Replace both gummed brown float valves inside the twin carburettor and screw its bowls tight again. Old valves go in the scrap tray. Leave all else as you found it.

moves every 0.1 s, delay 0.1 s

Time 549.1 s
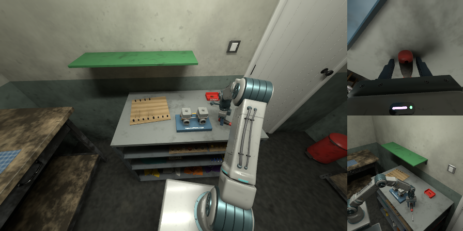C547 R594671388519598488553500584055e565561326

hold
hold
hold
R500488500
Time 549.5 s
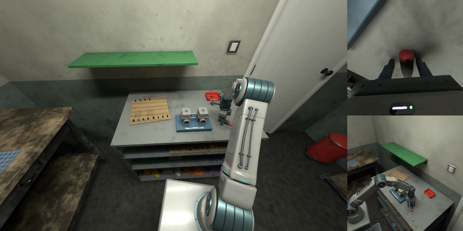C547 R594671388518598489553500585055e566561326

R500478500
R500477500
R500482499500500500515
R499478497
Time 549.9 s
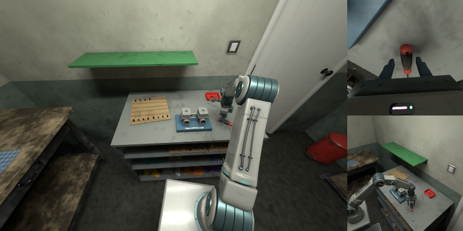C547 R594663388518598489553500585063e565557323

R497469492
R496457488
R495450486
R496454487
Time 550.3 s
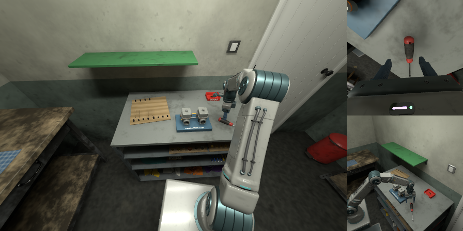C547 R593646384518598489553500585070e562548314

R496465490
R498482495
hold
R501500500
